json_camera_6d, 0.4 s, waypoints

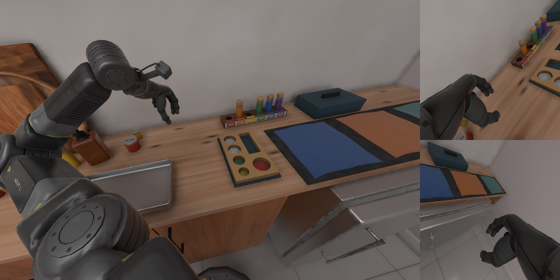R 537 118 90, 9 75 66, 74 -49 46, 42, tips 15 18 124, 23 75 126, 7 75 125, -10 40 66, -22 39 60. L -133 -85 487, 18 71 68, -17 70 -69, 43, tips 15 -18 124, 23 -75 125, 7 -76 125, -10 -40 66, -21 -39 60. Base. Head 43 36. Camera 417, -9 -75 -65
{"right": {"position": [0.537, 0.118, 0.090], "rotation": [-0.669, -0.445, 0.596, 0.738, -0.491, 0.463], "gripper": 0.042, "thumb": [0.015, 0.018, 0.124], "index": [0.023, 0.075, 0.126], "middle": [0.007, 0.075, 0.125], "ring": [-0.010, 0.040, 0.066], "little": [-0.022, 0.039, 0.060]}, "left": {"position": [-0.133, -0.085, 0.487], "rotation": [0.968, -0.008, -0.250, -0.172, 0.703, -0.690], "gripper": 0.043, "thumb": [0.015, -0.018, 0.124], "index": [0.023, -0.075, 0.125], "middle": [0.007, -0.076, 0.125], "ring": [-0.010, -0.040, 0.066], "little": [-0.021, -0.039, 0.060]}, "base": [0.000, 0.000, 0.000], "head": [0.752, 0.620]}

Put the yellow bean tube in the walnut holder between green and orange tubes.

{"right": {"position": [0.537, 0.118, 0.089], "rotation": [-0.669, -0.445, 0.596, 0.738, -0.490, 0.463], "gripper": 0.042, "thumb": [0.015, 0.018, 0.125], "index": [0.023, 0.075, 0.126], "middle": [0.007, 0.075, 0.125], "ring": [-0.010, 0.040, 0.066], "little": [-0.021, 0.039, 0.060]}, "left": {"position": [-0.277, -0.032, 0.443], "rotation": [0.991, -0.002, -0.131, -0.099, 0.646, -0.757], "gripper": 0.043, "thumb": [0.015, -0.017, 0.124], "index": [0.023, -0.074, 0.125], "middle": [0.007, -0.075, 0.125], "ring": [-0.010, -0.040, 0.066], "little": [-0.021, -0.039, 0.060]}, "base": [0.000, 0.000, 0.000], "head": [0.750, 0.620]}
